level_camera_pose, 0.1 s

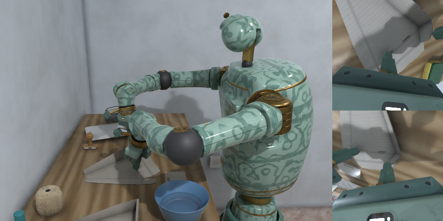R -132 504 1055, 14 98 -16, -57 21 79, 0. L -107 543 935, -16 94 30, 49 -19 85, 0. Base. Camera 1426, 0 33 95, 100 -1 0
R467626514514598484443521579000 L473636484484594530549481585000 B500500500

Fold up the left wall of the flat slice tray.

R466627510517596477458528586000 L473635477487597521536485592000
